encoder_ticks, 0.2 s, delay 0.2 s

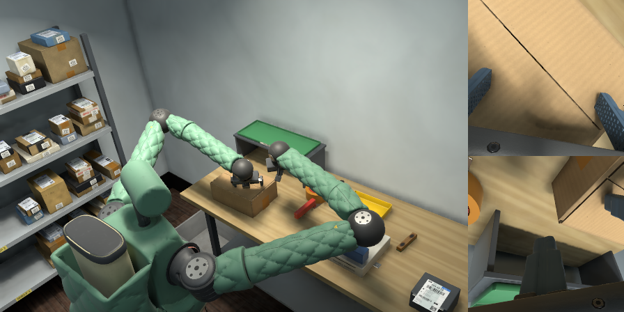R joints 109 48 -94 120 -92 66 32, 717 -85 181, 39 33 -86, -68 73 -3, 0. L joints 111 28 -101 126 77 -102 131, 638 40 120, 47 35 -81, 59 -81 0, 110. Torso joints 464. Base. Camera -503 -1059 1305, 59 60 -54, 65 -75 -12
3286,2590,976,3415,1005,2802,2413,0,3312,2361,894,3478,2929,884,3538,110,464,0,0,2048

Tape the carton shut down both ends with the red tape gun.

3298,2644,956,3481,856,2827,2637,0,3308,2362,895,3476,2931,889,3539,110,463,0,0,2048
